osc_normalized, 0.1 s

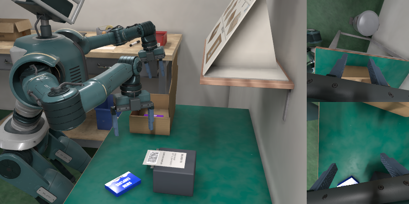R 341 -262 88, 3 -9 -100, 96 28 0, 106. L 443 188 126, 21 -5 -98, 96 -20 22, 50. Base. Camera 360 -1165 568, 5 92 -39, 100 -5 -1

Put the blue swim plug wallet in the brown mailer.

[-0.034, -0.153, -0.023, 0.017, 0.008, 0.094, -0.92, 0.000, 0.000, 0.000, 0.000, 0.000, 0.000, 0.09, 0.000, 0.000, 0.000]
